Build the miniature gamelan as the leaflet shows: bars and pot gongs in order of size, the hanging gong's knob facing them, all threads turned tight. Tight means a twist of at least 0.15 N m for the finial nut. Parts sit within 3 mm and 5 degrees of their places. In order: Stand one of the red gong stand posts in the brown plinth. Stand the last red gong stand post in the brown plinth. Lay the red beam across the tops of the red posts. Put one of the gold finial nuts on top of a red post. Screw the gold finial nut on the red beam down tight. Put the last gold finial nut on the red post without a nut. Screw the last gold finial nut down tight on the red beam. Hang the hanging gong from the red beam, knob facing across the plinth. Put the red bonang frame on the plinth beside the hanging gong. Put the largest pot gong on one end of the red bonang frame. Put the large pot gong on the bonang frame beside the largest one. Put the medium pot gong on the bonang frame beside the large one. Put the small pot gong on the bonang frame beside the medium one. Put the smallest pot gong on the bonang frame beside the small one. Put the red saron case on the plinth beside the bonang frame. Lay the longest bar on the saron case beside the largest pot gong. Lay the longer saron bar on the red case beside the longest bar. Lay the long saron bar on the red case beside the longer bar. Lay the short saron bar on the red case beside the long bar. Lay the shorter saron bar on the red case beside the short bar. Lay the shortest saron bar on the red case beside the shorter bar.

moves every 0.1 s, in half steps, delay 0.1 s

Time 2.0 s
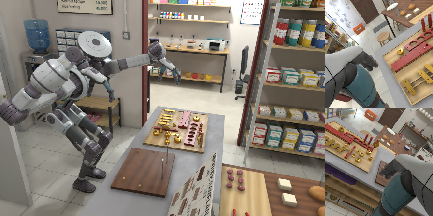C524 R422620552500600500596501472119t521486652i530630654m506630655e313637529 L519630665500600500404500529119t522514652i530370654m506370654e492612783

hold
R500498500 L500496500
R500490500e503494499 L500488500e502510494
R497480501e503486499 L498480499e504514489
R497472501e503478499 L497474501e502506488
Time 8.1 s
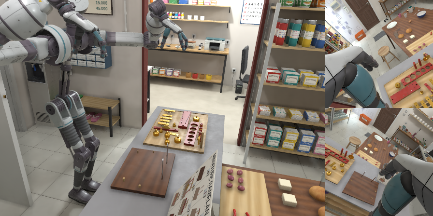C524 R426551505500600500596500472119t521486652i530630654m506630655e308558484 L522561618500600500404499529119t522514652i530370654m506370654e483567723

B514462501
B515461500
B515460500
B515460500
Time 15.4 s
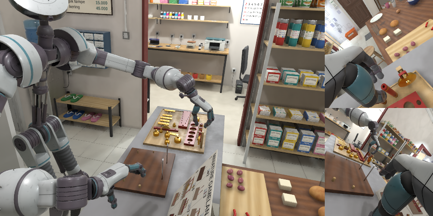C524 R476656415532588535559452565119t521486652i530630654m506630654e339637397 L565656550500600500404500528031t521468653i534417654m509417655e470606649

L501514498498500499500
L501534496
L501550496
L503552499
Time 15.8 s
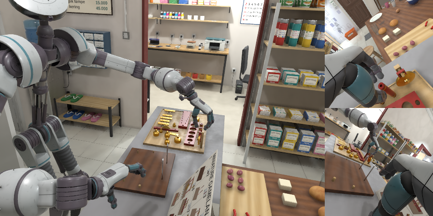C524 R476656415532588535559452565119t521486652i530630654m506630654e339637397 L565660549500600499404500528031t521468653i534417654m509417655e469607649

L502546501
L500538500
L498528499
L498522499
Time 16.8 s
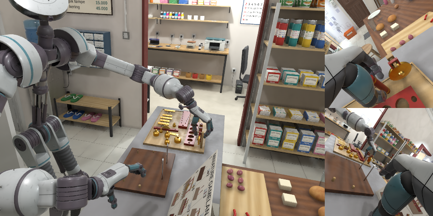C524 R476656415532588535559452565119t521486652i530630654m506630654e339637397 L565672549500600499404500528030t521468653i534417654m509417655e467613647

Lt500494500i500504500m500505500
Lt500495500i500504500m500505500
Lt500495500i500504500m500505500
Lt500495500i500504500m500505500
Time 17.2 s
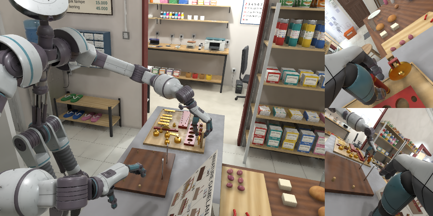C524 R476656415532588535559452565119t521486652i530630654m506630654e339637397 L565672549500600499404500528018t522461653i534422654m509423655e467613647

Lt500495500i500505500m500505500
Lt500501500i500505500m500505500
Li500505500m500505500
Li500501500m500506500
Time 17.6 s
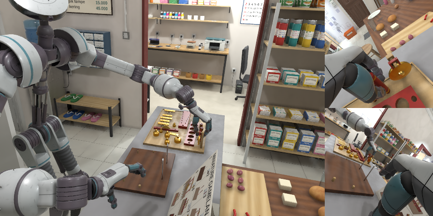C524 R476656415532588535559452565119t521486652i530630654m506630654e339637397 L565672549500600499404500528012t521460654i534427655m509429655e467613647

Li500499500m500506500
Lt500496499i500501499m500501499
Lt501490498i499505499m500501498
Lt501488497i499507499m500502498
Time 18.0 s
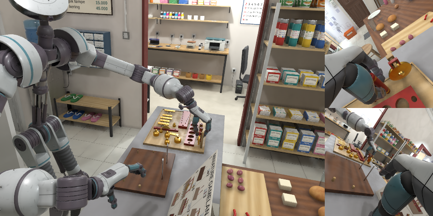C524 R476656415532588535559452565119t521486652i530630654m506630654e339637397 L566672549500600499404500528009t521460653i534427654m509434654e467613647

Lt501492498i499506499m500502499
L500496500t501492498i499507498
L500490500t502491497
L502478501t502490497
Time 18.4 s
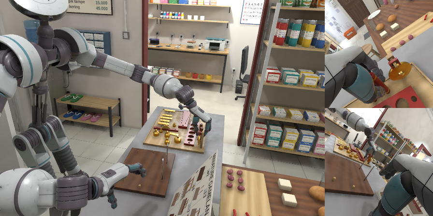C524 R476656415532588535559452565119t521486652i530630654m506630654e339637397 L565672549500600499404500528006t521457653i534428655m509435653e467613647

L500466500t502489497i498508497m500502499e507480505
L500460500
L500462500i498509497m499503499
L500476500t503489497
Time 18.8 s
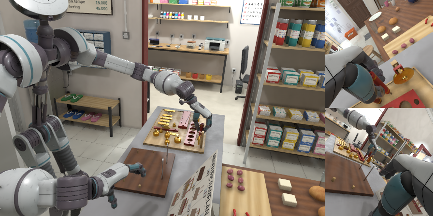C524 R476656415532588535559452565119t521486652i530630654m506630654e339637397 L566664549500600499404500528005t520457653i534428655m509435653e468610648

hold
L500498500m500501500
Lt503488497i498510497
hold
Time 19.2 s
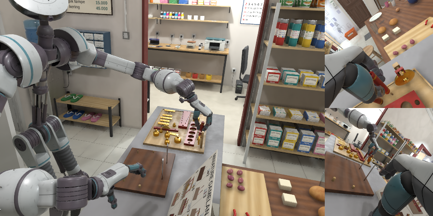C524 R476656415532588535559452565119t521486652i530630654m506630654e339637397 L566662549500600499404500528004t521457653i534427655m508436653e469609648

L500484500
L500466500i498511496m500502499
L498442495500502500500t503488496
L493424491500506500500
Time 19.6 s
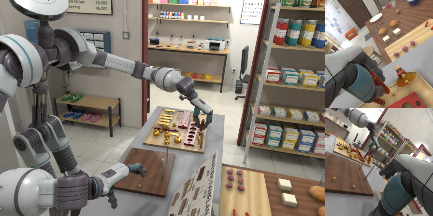C524 R476656415532588535559452565119t521486652i530630654m506630654e339637397 L565657549500600499404500529004t521456653i534427655m508436653e469608649

L484416475497508501500t504487496i498511496e513468501
L470420454497508501500e516470491
L457444432497508501500e519486479
L448474416497510501500e517504468
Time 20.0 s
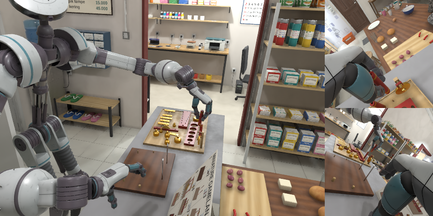C524 R476656415532588535559452565119t521486652i530630654m506630654e339637397 L559639540500600497406501535004t521456653i534428655m508437653e473601647

L443494408497510501500e518514460
L444492406498510499500e517510455
L441494407497510501500e516512453
L441492409497510501500e517512451
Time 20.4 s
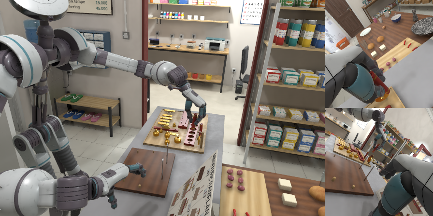C524 R476656415532588535559452565119t521486652i530630654m506630654e339637397 L547637520500600496409502542004t521456653i534428655m508437653e476604638

L441494409497510501500e518512447
L439494406497510501500e517512444
R500498500 L441492407496510500500e515510439
L441494407497510501500e513510437
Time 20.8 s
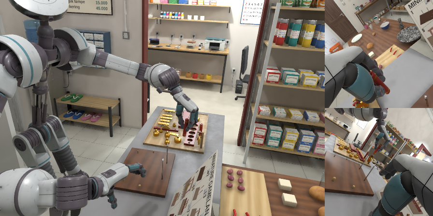C524 R476656415532588535559452565119t521486652i530630654m506630654e339638397 L535636502499600494412502547004t521456653i534428655m508437653e479606629

L441496409497510501500e514510435
L441496409497510501500e513510432
L445494413496510500500e510510433
L450492419496510499500e507506436
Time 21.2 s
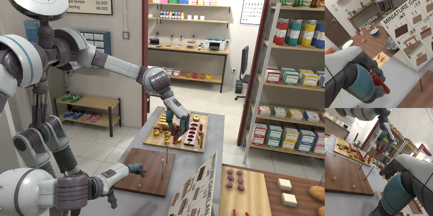C524 R476656415532588535559452565119t521486652i530630654m506630654e339638397 L522635482498600492416502554004t521456653i534428655m508437653e482608614

L456496430498508499500e505504442
L461498438497506501500i498512496m500501500
L468506449497506501500
L473512460
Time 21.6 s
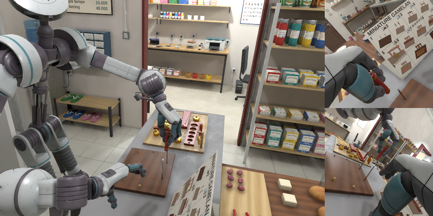C524 R476656415532588535559452565119t521486652i530630654m506630654e339637397 L513634467497600491419503558004t521456653i534428655m509437653e483609602

L484516475498502499500
L492520488
L498516499
L500506500
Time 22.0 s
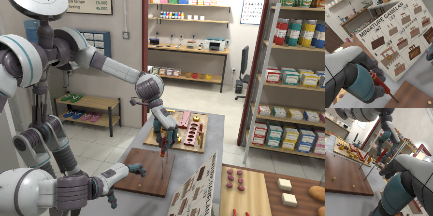C524 R476656415532588535559452565119t521486652i530630654m506630654e339637397 L510638463497599490420504560004t521456653i535428655m509437653e482612597

hold
hold
L502506501502500501500t505487496i497513495
L504512500
hold
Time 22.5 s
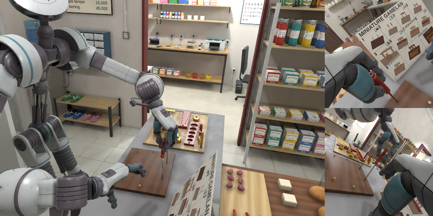C524 R476656415532588535559452565119t521486652i530630654m506630654e339637397 L510639463497600491420503560004t521456653i535428655m509437653e482612596

hold
L498498499501500498500
hold
hold
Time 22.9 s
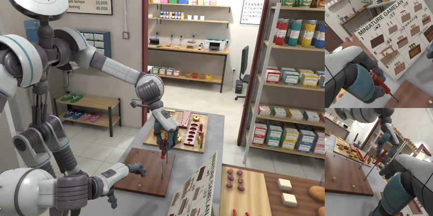C524 R476656415532588535559452565119t521486652i530630654m506630654e339637397 L510640463497600491420503560004t521457653i535428655m509437653e482612596

L500502500
L502502501502500501500
L500504500
L500506500
